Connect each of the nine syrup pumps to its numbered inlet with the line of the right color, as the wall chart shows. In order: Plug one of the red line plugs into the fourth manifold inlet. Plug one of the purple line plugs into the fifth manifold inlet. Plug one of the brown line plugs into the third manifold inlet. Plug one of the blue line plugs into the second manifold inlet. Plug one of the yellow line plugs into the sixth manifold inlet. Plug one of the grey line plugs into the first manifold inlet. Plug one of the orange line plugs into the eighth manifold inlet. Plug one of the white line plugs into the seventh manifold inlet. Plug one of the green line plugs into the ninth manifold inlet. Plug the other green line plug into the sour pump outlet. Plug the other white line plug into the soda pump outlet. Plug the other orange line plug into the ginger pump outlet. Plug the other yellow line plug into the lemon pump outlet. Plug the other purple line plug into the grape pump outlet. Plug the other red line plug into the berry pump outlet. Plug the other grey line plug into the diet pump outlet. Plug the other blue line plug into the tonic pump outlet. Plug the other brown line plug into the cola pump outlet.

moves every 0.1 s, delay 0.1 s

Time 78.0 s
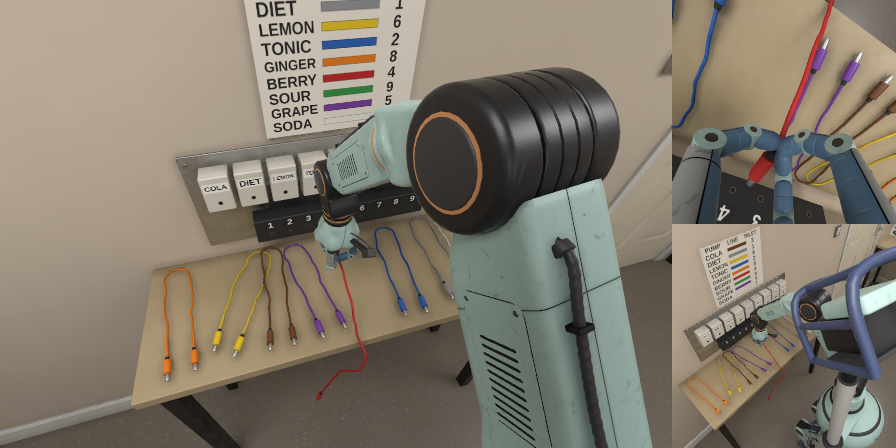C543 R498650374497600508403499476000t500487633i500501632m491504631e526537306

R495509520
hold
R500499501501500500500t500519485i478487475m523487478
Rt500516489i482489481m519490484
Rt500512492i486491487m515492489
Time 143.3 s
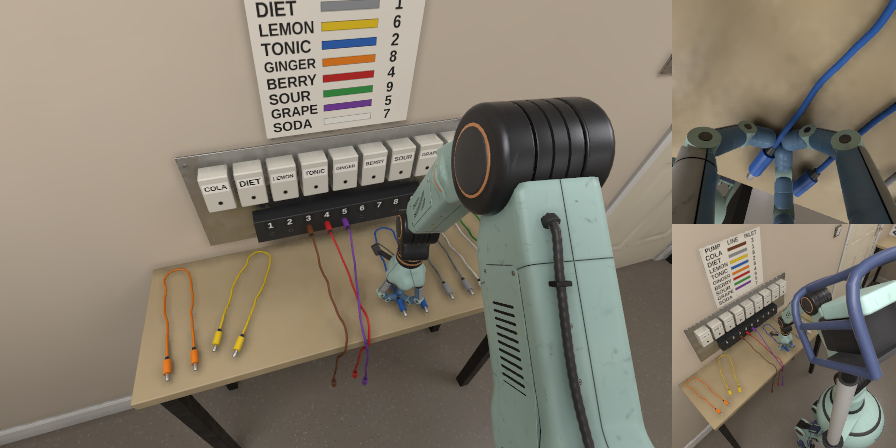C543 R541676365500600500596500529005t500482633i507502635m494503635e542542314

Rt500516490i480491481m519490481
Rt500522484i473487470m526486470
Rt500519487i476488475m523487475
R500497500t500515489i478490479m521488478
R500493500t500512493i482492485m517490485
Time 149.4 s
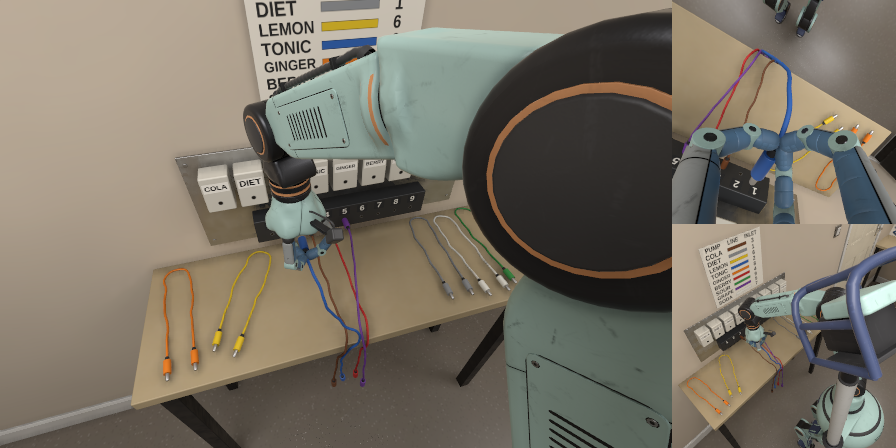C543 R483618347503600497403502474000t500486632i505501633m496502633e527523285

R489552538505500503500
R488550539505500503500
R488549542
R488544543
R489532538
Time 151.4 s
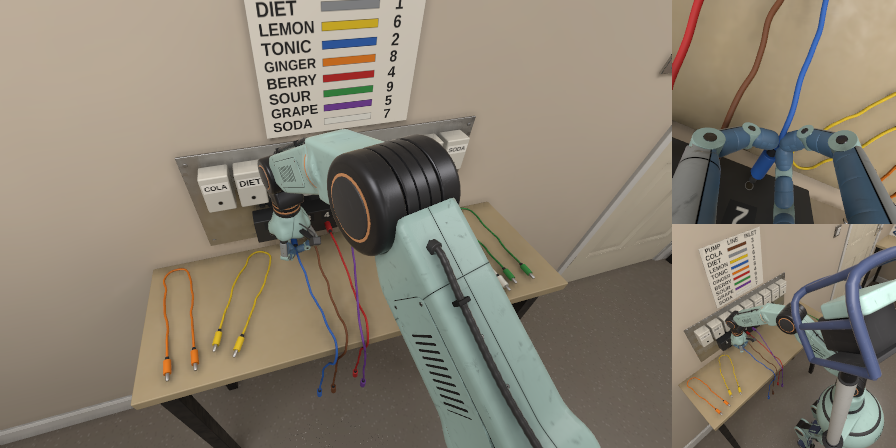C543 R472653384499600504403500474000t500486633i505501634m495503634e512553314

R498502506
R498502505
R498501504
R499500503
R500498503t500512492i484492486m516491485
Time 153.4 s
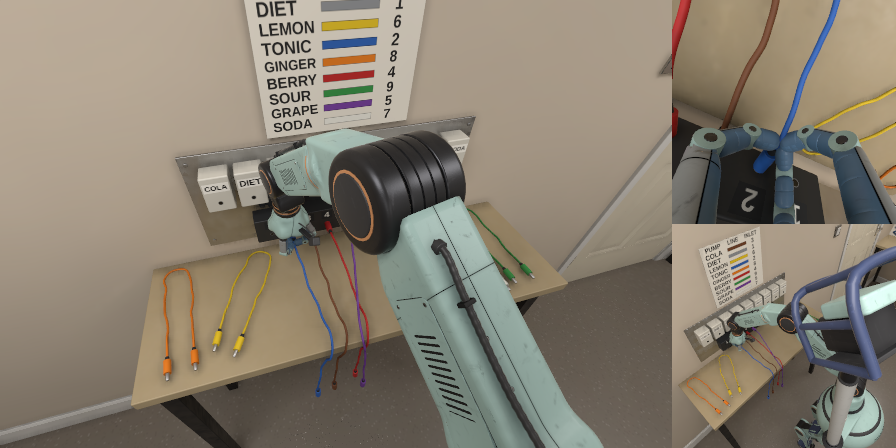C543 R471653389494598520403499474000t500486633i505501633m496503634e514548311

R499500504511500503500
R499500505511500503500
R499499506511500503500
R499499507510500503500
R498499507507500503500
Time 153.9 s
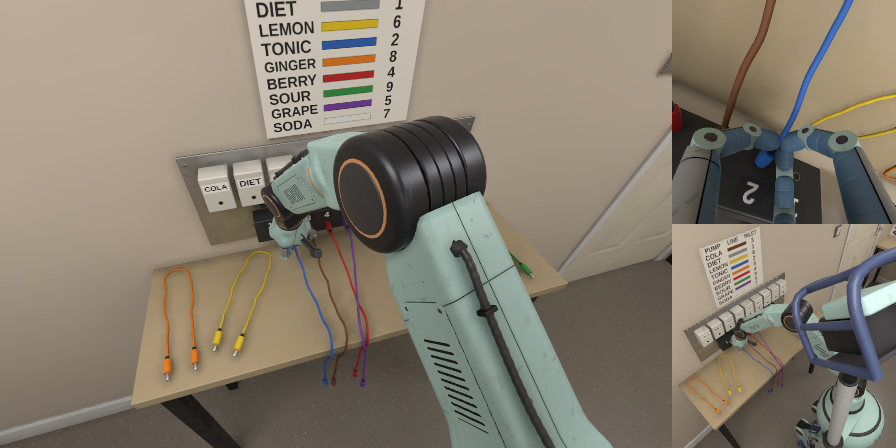C543 R470653390489592539403500474000t500487632i505501633m496503633e515543307

R497499508
R498499508
R498499507
R497499508
hold
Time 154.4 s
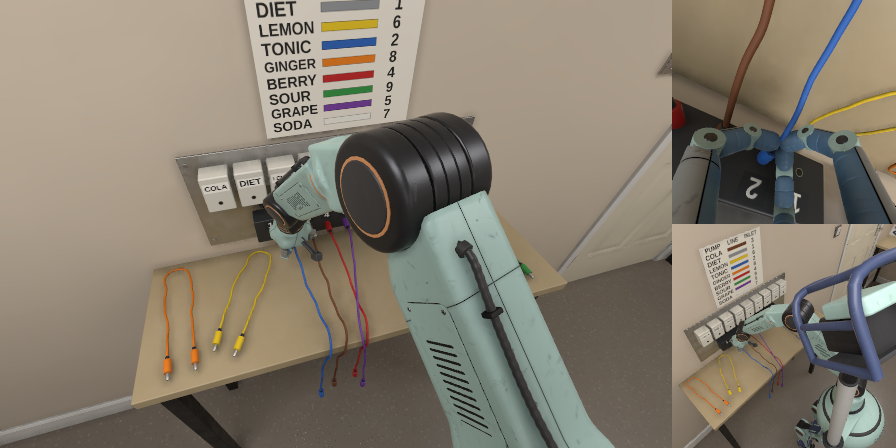C543 R470653391488590542403499475000t500487632i505501633m496503633e515543307

hold
hold
hold
hold
hold
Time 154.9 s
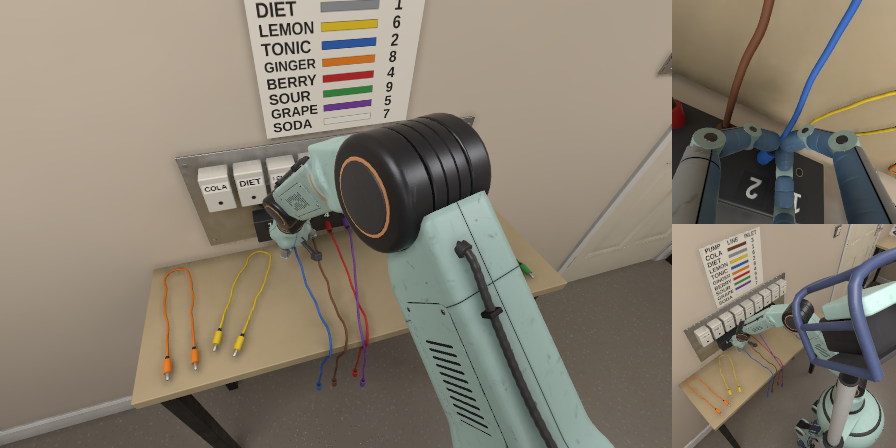C543 R470653391488590542403499475000t500487632i505501633m496503633e514543307

hold
hold
hold
hold
hold
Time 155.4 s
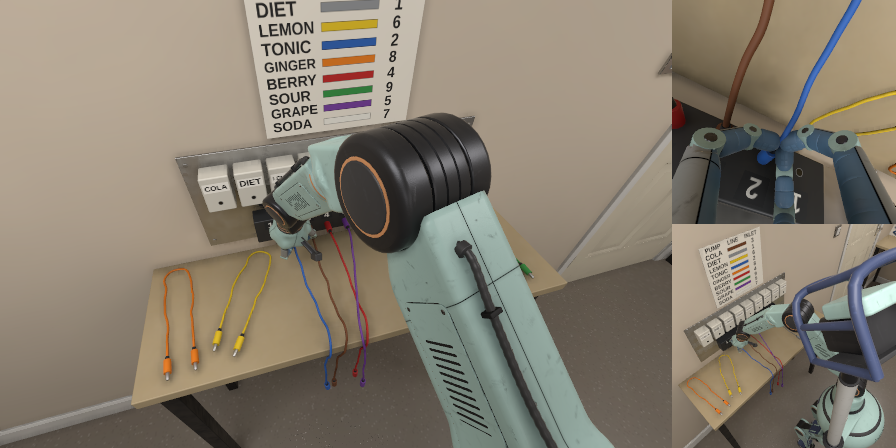C543 R470653391488590542403499475000t500487632i505501633m496503633e514543307

hold
R499499502500499500500t500518486i474487472m525485472
R500499498t500511492i485493484m514491484
R501500497t500498499i503504495m496502495
R501499497t500490502i514510499m485508499
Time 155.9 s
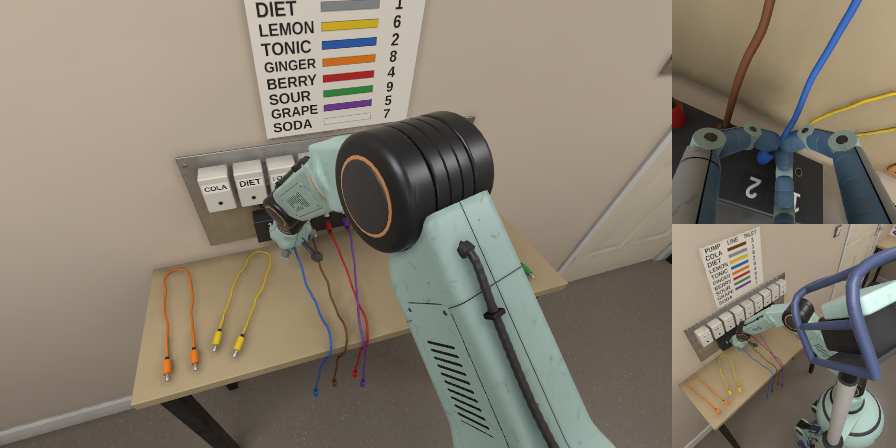C543 R470653390488590542403499474000t500487632i505501633m496503633e515542306

R501494495t500490501i516511500m483509500
R502489490t500492501i515508502m487507503
R501483483499495497500t500498499i506503501m495503501
R498479476497488494500i501500501
R492479469495480490500t500501500
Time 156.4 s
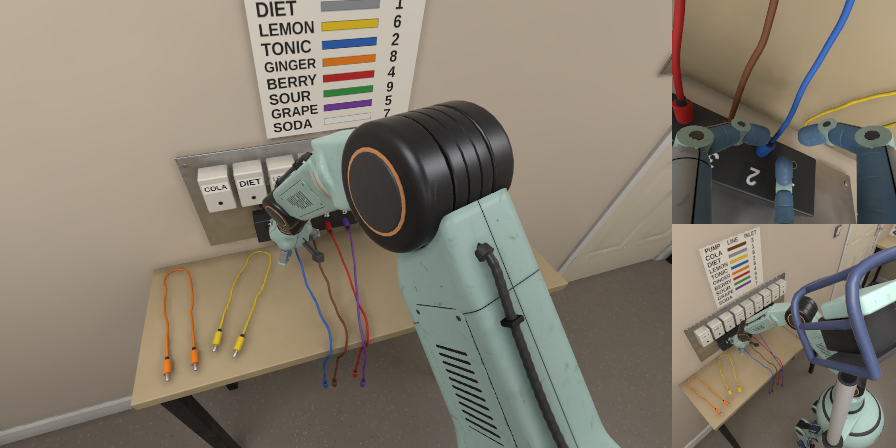C543 R471647384488590541405502469031t500476632i521512632m480511632e517536300

R487482464494473488500
R482486463493469487500i499500500
R480490464492468488500
R479494465491469489500
R477496465491468490500
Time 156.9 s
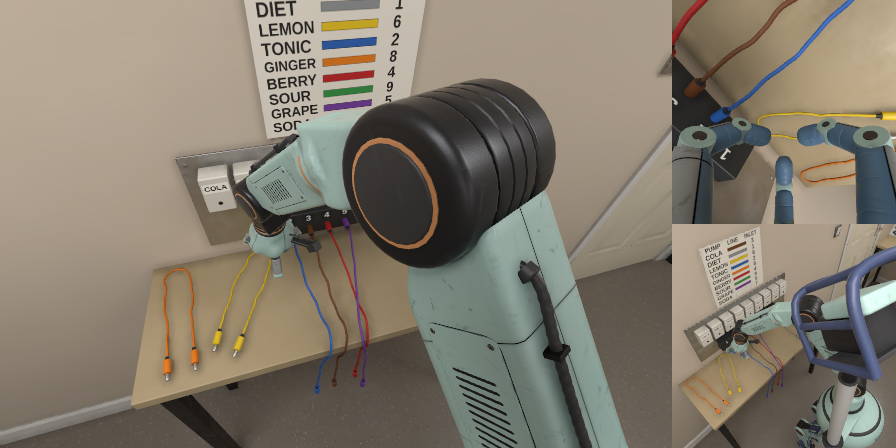C543 R462640365491597525435513425030t500477633i520512633m480512632e515532293

R477499467491467492500
R476501467491467493500
R477504469491468495500
R477506470490468496500
R477510470490467497500
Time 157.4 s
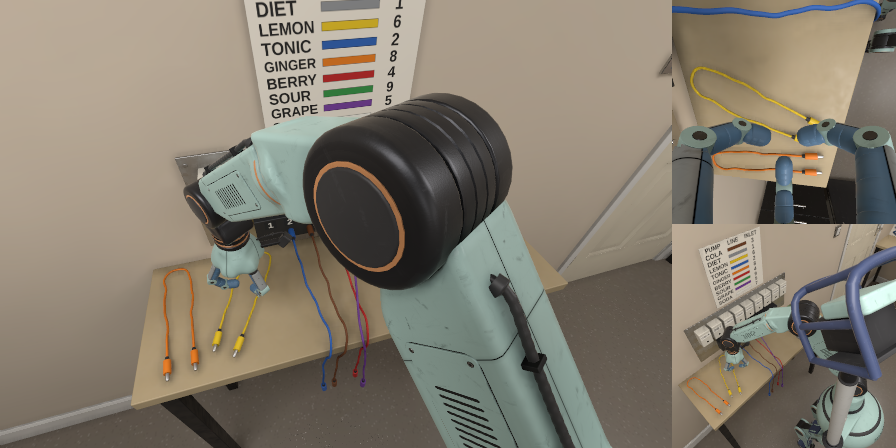C543 R450640346496600505492505400030t500477633i520512633m480512632e508535292

R477513472490468499500
R483517480493477500500
R490519487495486500500
R495512494
R499504499
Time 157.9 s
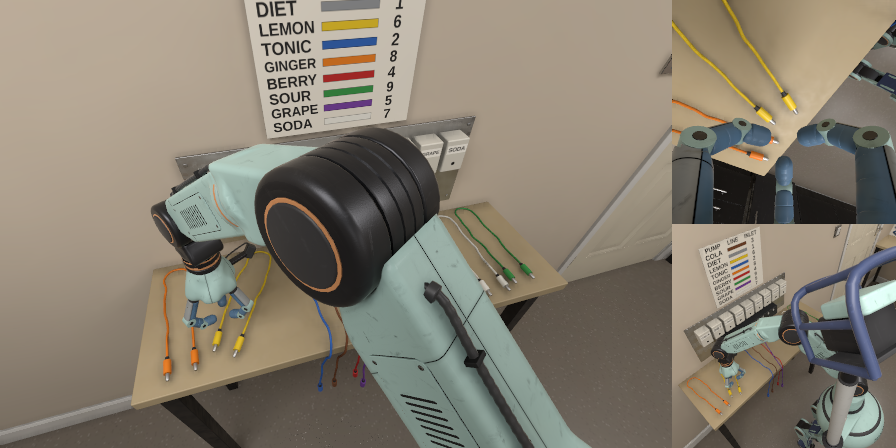C543 R441648335500600491534492406030t500477633i520512633m480512632e500541294

hold
R500500500500500500500
hold
R500500500
R501501501
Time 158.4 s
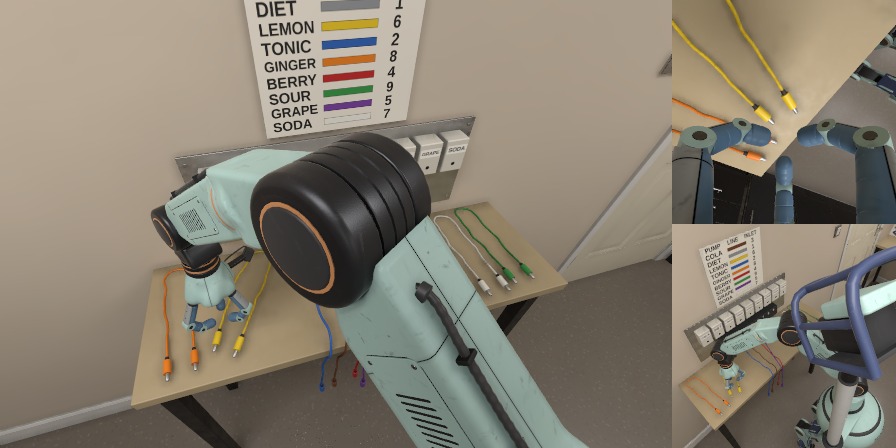C543 R441649335499600491534492406030t500477633i520512633m480512632e500542294

R504507506502501500500
R506515511504501500500
R506527511505502500500
R504537508505503500500
R503541504504503499500
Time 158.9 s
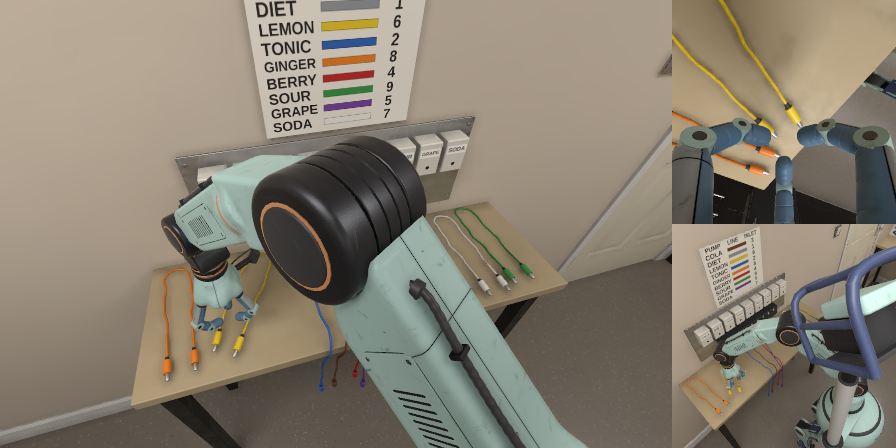C543 R443657339499600496532497405030t500477633i520512633m480512632e498545297

R501541502503502500500
R501535500
R501525500501500500500
R500513500
hold
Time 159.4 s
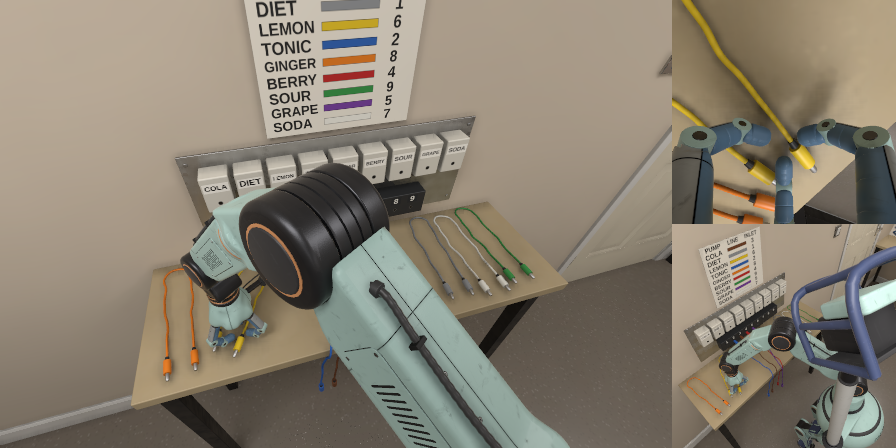C543 R444676340500600500529500404030t500477633i520512633m480512632e494553300

hold
hold
R500502499t500505500i495497500m504498500
R500503498
Rm504498500
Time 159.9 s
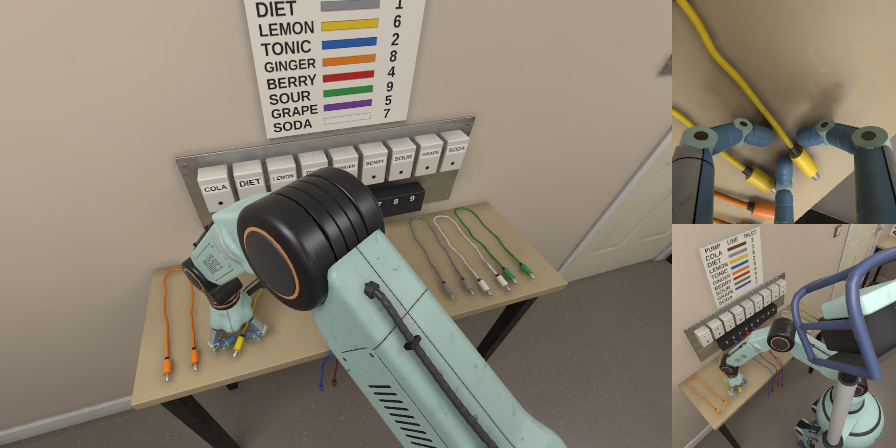C543 R444676339500600500529500404023t500481633i517510633m483510632e494554300

Rt500504500i495497500m504497500
Rm504497500
Rt500504500i495497500m504497500
Rt500504500i500500499m500501500
R500501500t500504500
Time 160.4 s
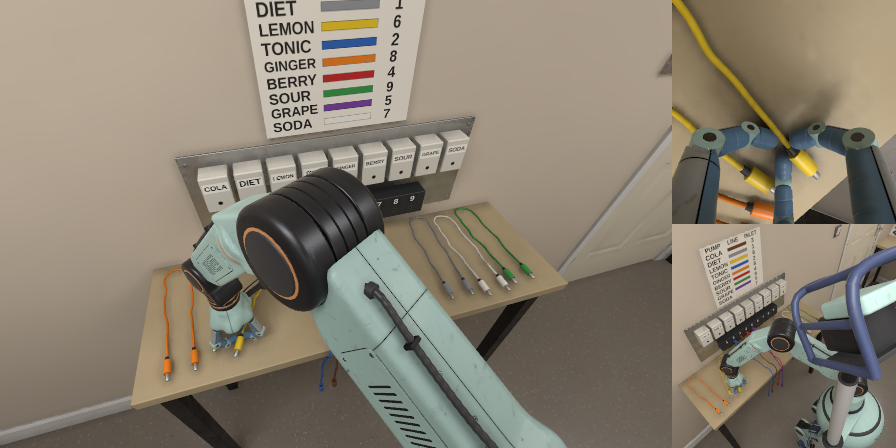C543 R444676339500600500529500404014t500486633i513507633m486507633e493553300

Rt500505500
Rt500505500
Rt500505500
Rt500505500
Rt500505500
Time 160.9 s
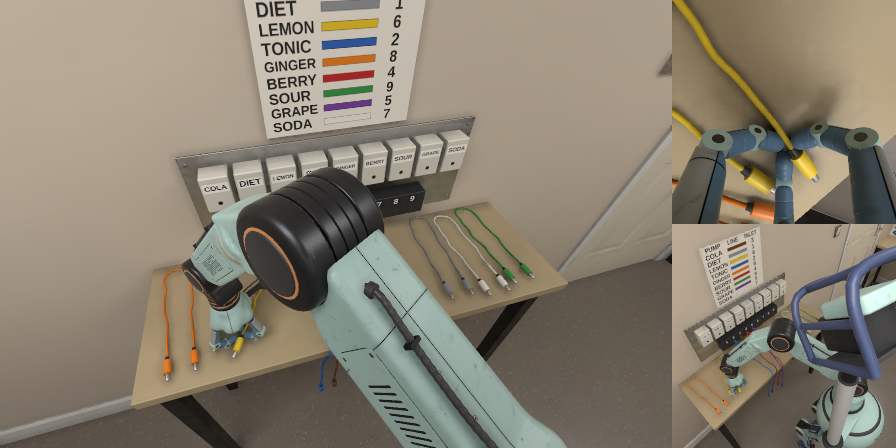C543 R444676339500600500529500404012t500492633i514509633m485509633e494553300

R500500500t500505500i500499500
R500497500t500505500
R500492500t500501499m501499499
R500482500t500508493i488492492m511493493
R500475500t500515487i479487483m520488484
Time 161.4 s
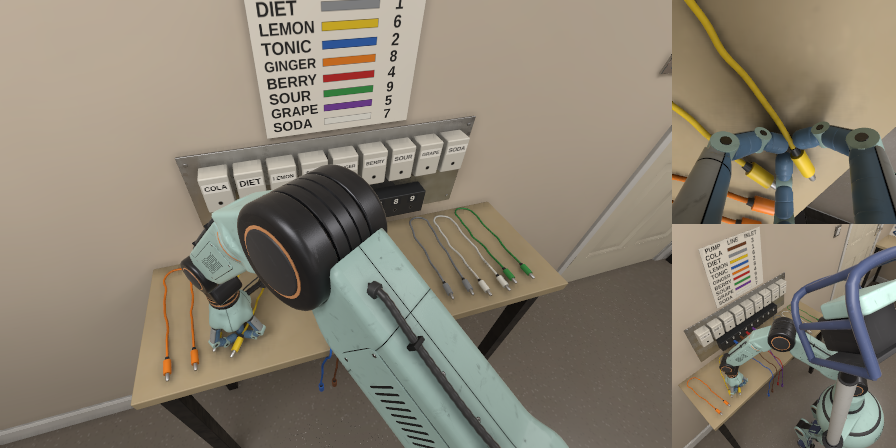C543 R444672339500600500529500404007t500496633i514509633m487507631e495551299

R500482500t500519482i475484476m524487478
Rt500518484m520489482
Rt500516486i479485480m519490483
Rt500513490i483488486m515492488
Rt500510493i487489490m512493491
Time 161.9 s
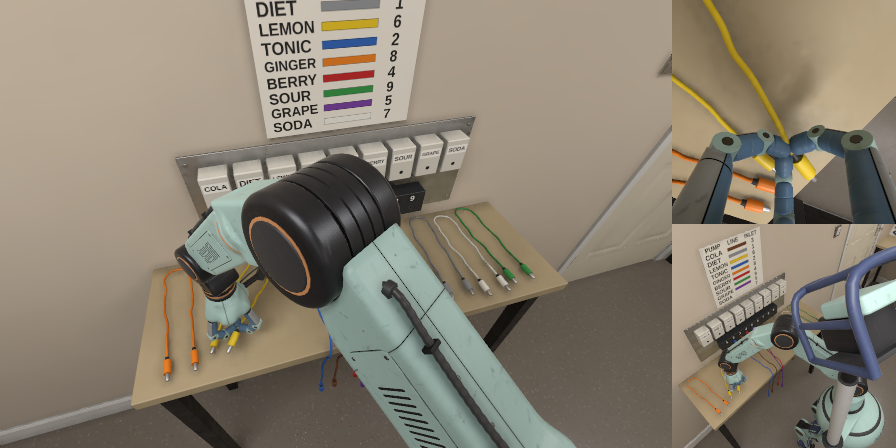C543 R444668339500600500529500404000t500499630i510509630m491505630e496549298

Rt500508495i490491493m508495494
Rm509495494
hold
hold
hold
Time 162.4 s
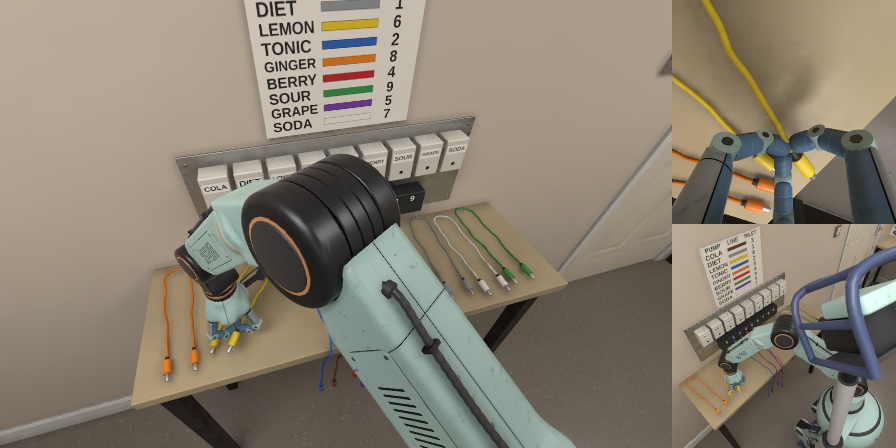C543 R444668339500600500529500404001t500499632i510508632m491504631e496549298

hold
hold
hold
R503484499
R506466497500501500500
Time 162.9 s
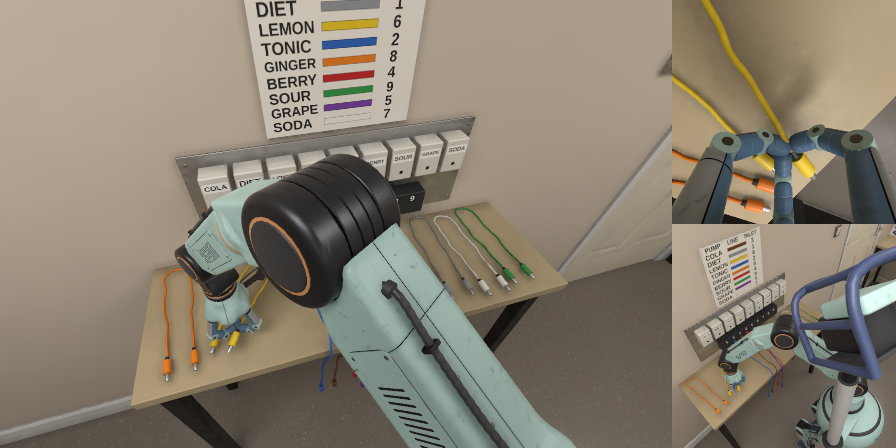C543 R444665339500600500529500404001t500499632i510508632m491504631e497547297

R508450496501505500500
R510442495501510500500t500510492i488490490m511495491
R510437495500515499500t500512491i485489488m513493490
R511437496498518497500t500514489i483488485m516492487
R510437496497520496500t500515487i481486482m518491484
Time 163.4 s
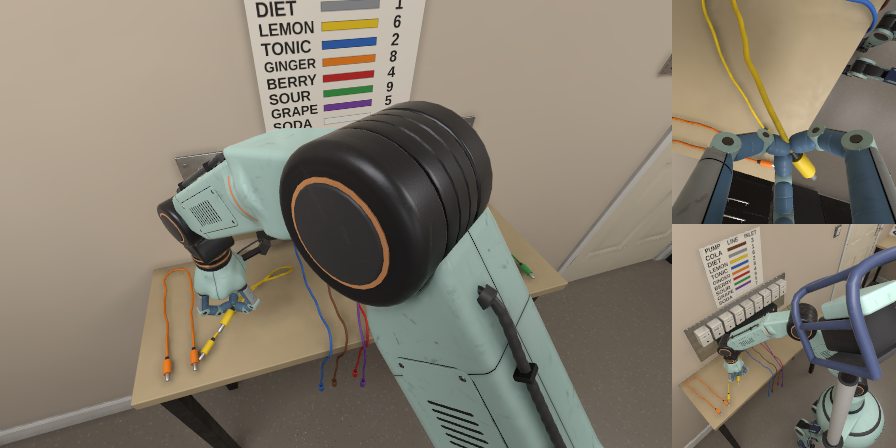C543 R449634337501600500509500400000t500499632i510509632m491505631e509531288

R510437496497522495500t500517485i479485480m520489481
R510436496498524495500t500518483i477484477m522488479
R510436496498526494500
R510436495498527494500
R510436495500528495500
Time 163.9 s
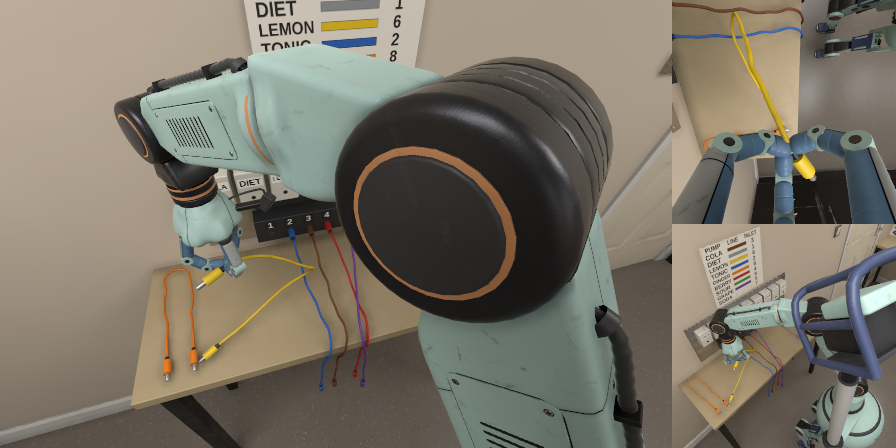C543 R455600334508600495464498407000t500500631i510509631m491505631e516525281

R510437495504528499500
R511436495508530503500
R512436494509531506500
R511437494509530508500
R511437495509530509500
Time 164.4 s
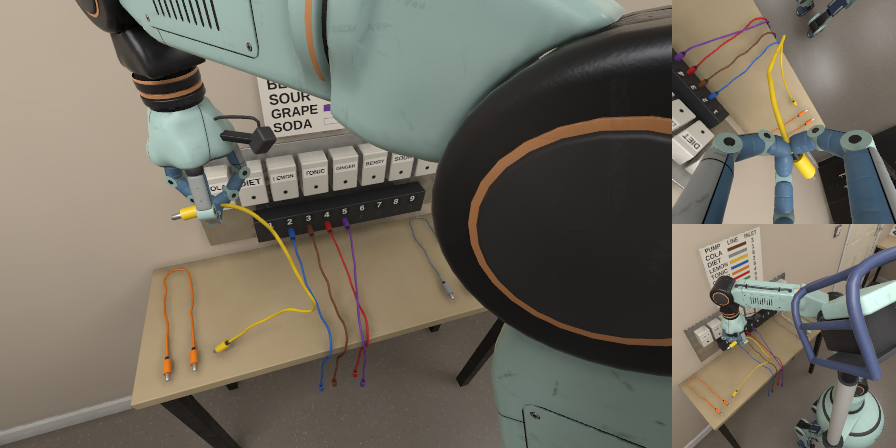C543 R461565331499600505420503440000t500500631i510508631m491505631e527518273

R512438495508530510500
R519442496506530510500
R528448498504530509500
R543464503501529506500
R554483507498528503500
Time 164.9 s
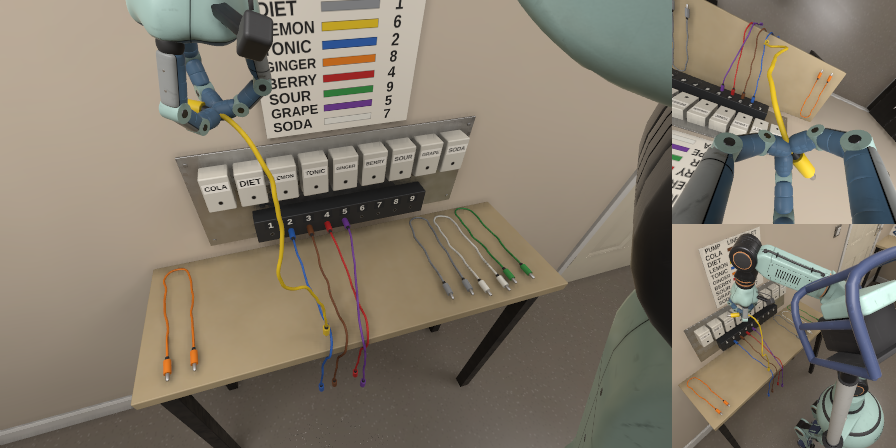C543 R474536331490598519401491492000t500500631i510508631m491505631e537514265

R562494509496528501500
R562500509495526500500
R562502510495525500500
R562503510496523500500
R563503510497522501500
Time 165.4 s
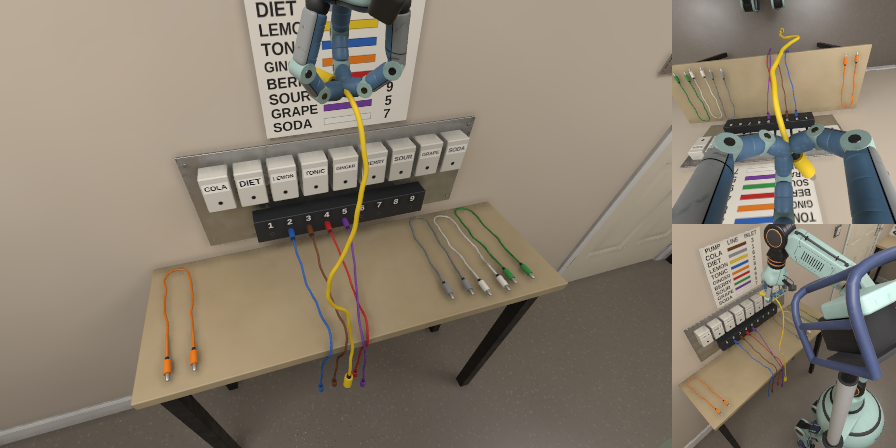C543 R509535335495599514409489541000t500500631i510508631m491505631e547511256

R562504510497520501500
R560510511497518500500
R555519512496516500500
R540536511494511499500
R526553511491507498500
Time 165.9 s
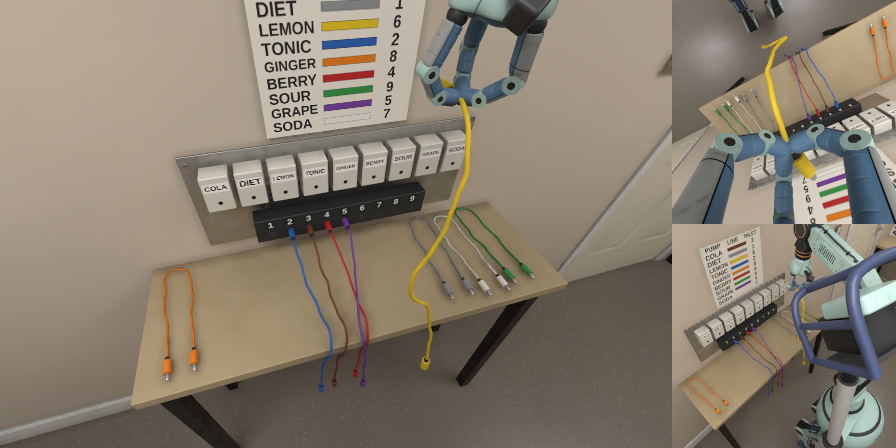C543 R538544341496600508427491568000t500501631i510507631m491505631e546511254

R510562510491503498500
R501563509493500498500
R496563507496499499500
R494563508
R493563511501500500500
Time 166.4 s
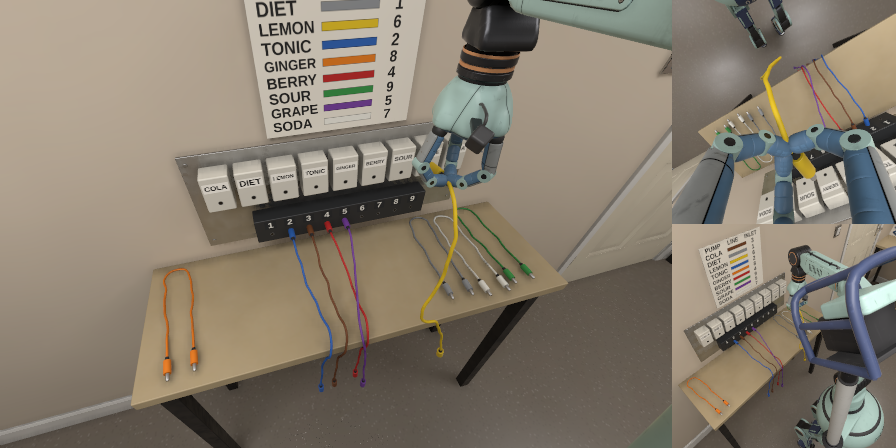C543 R540578345498600497428500570000t500501631i510507631m491505631e546512260

R493561514503500500500
R492559518504500500500
R492558523506500500500
R491557528507500501500
R490555531506500501500
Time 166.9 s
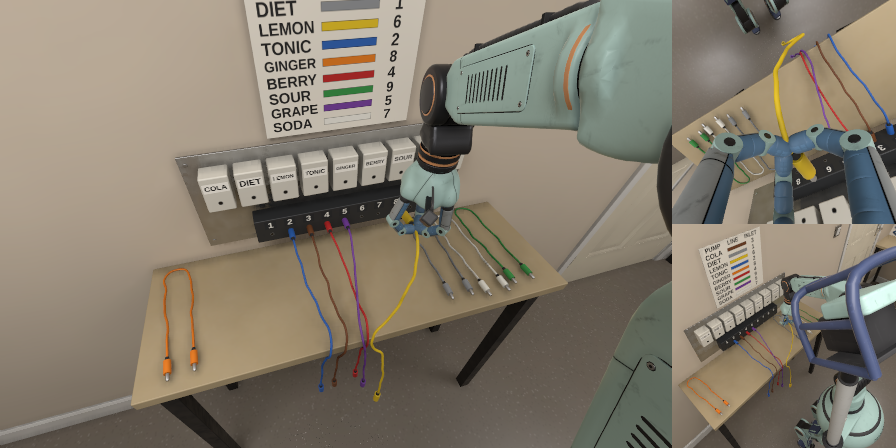C543 R535611357497600504429495570000t500501631i510507631m491505631e544515273

R490553534506500501500
R489553536506500501500
R489551537506500501500
R489550539505500501500
R489547541
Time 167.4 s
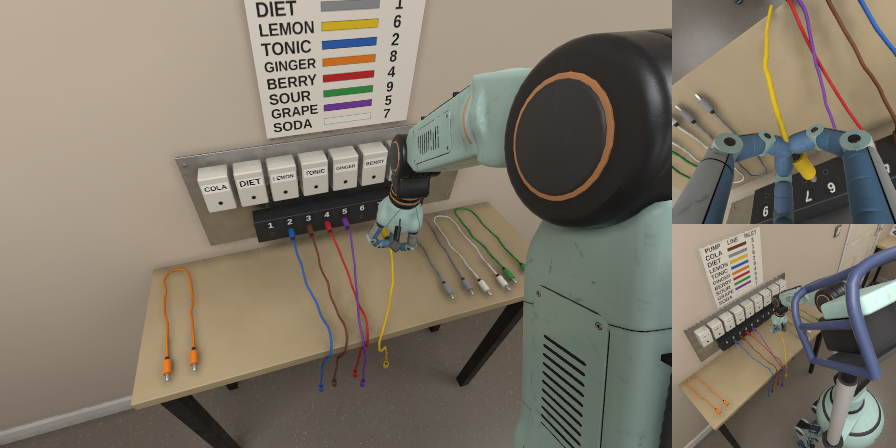C543 R530640376496599512429489569000t500501631i510507631m491505631e541527297

R488544543
R489532538502500500500
R491518530
R495507517
hold
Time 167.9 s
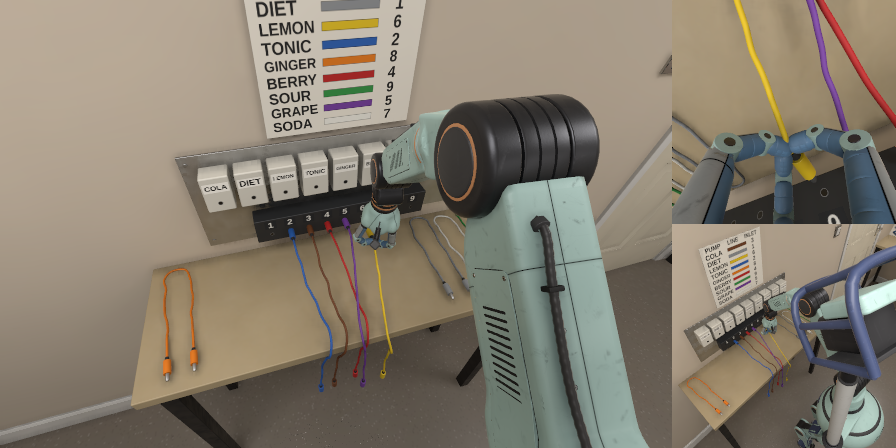C543 R525655393496599514429488569000t500501631i510507631m491505631e537542314

Rt500516486i478486480m520489481
Rt500513489i482488485m516491486
R500500501t500510493i487491490m512493491
Rt500508494i489492492m510495493
hold
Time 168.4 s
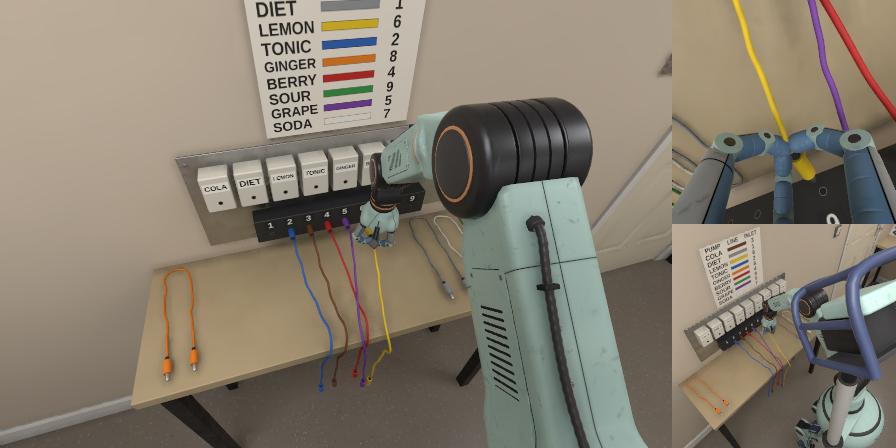C543 R525655393496599514429487569000t500500632i510507632m491504631e537542314

Ri488492491m511495492
R499498505499500500500t500509493
R497496511497499499500
R496497514497499499500
R496499513
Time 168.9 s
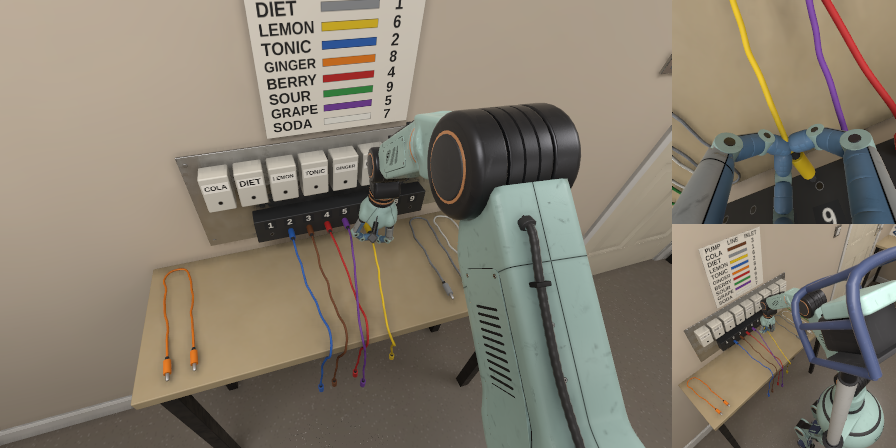C543 R524654397497599511428490569000t500500632i510507632m491504631e537545316

R497500510
R499502508
R500502507
R500502505
R499500504
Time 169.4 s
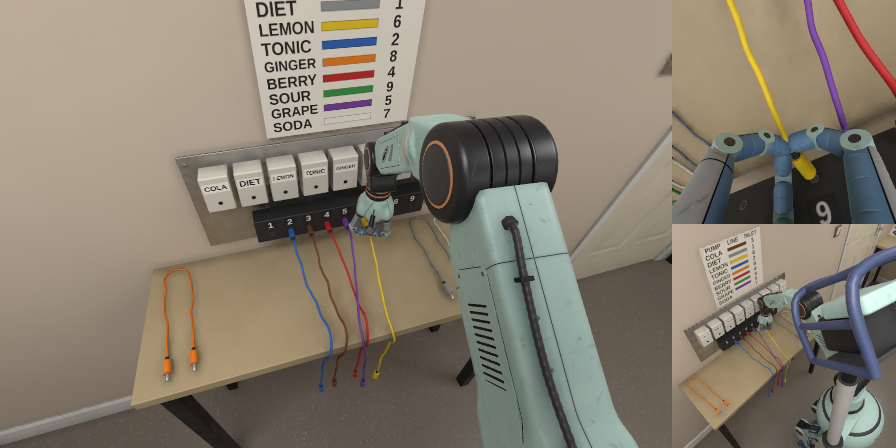C543 R523654401497599511428490569000t500500632i510507632m491504631e536549319

R498499505t500510492i487491490m512494491
R498498505502500501500t500512490i484490487m514493488
R498497505506500502500t500514488i482489484m517492485
R499497503506500502500t500516486i480488481m519490483
R499498502t500517485i478486479m520490480
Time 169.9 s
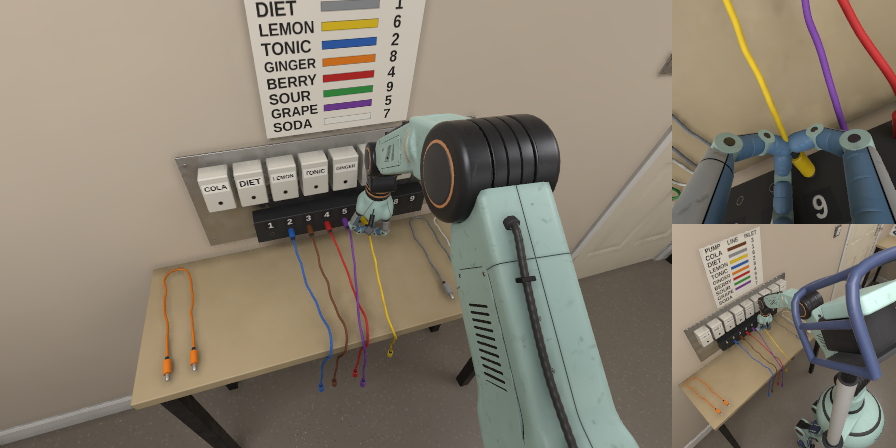C543 R523653403495598517428485568000t500501631i510507631m492503631e536547318

Rt500518484i476485477m521489478
hold
hold
Rm521489477
hold
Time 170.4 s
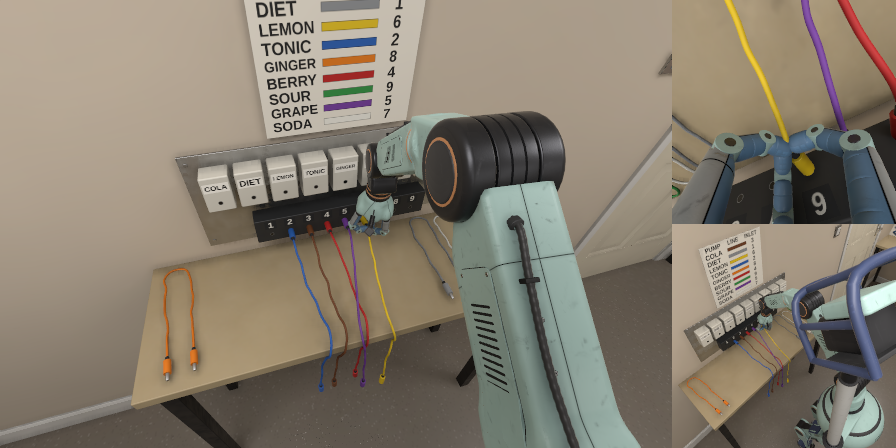C543 R523653403495598517428484568000t500501631i510507631m493503631e536547318

R499500503504500501500
R498501505511500503500
R498500506516500505500
R497500508518500506500
R498499509514501504500
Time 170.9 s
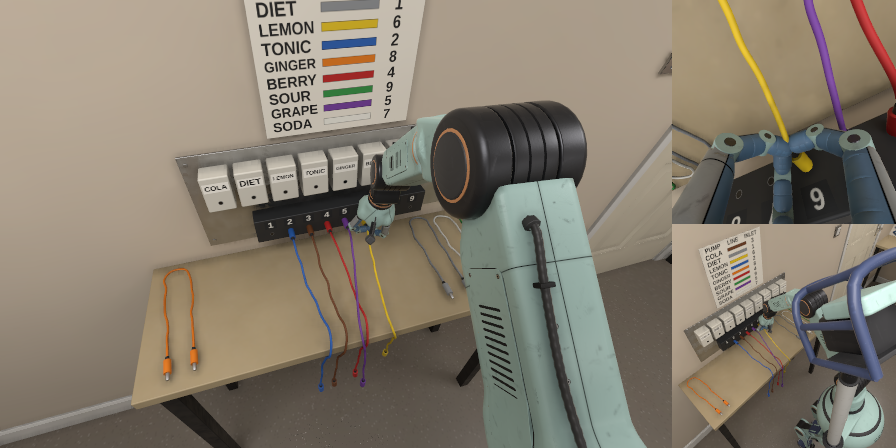C543 R522654404489593536429467563000t500501631i510507632m493502631e537542314

R498499509508501501500
R498500508m521490478
R498499509t500517486i477485479m520491480
R498499509t500517485i477485478m520491479
Rt500518484i476485477m521491478
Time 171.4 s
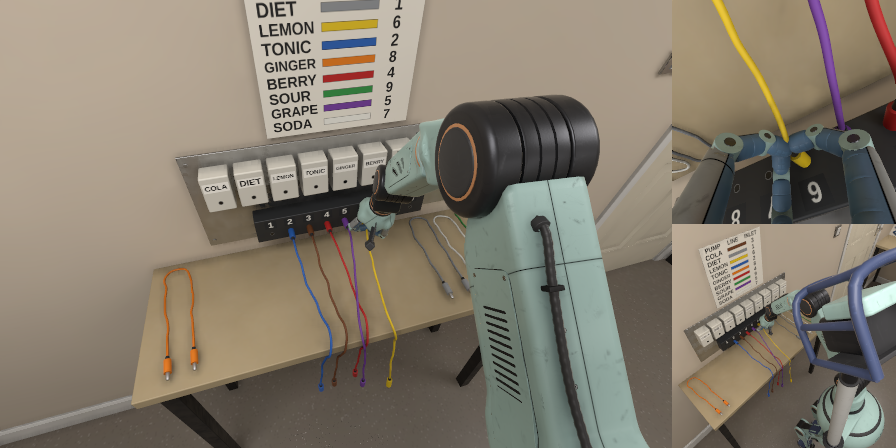C543 R522654406488590542430463561000t500500631i510507631m492501631e537541314

R498499509
hold
hold
hold
hold
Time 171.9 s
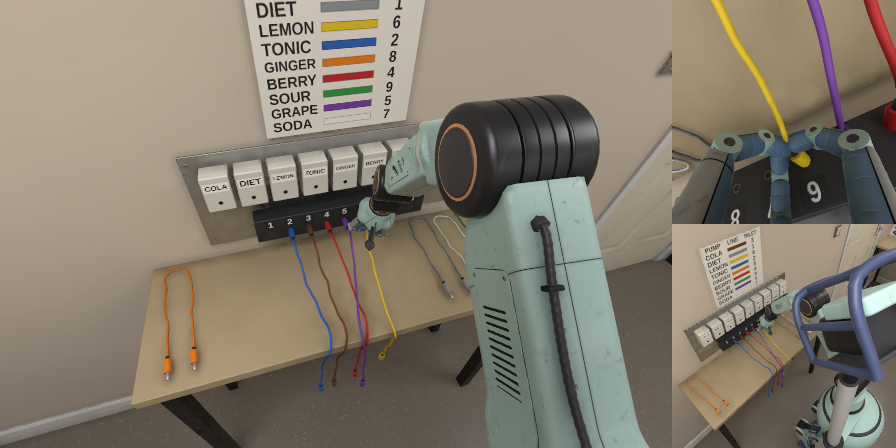C543 R522654406488590542430462561000t500500631i510506632m491500631e537541314

hold
hold
hold
hold
hold
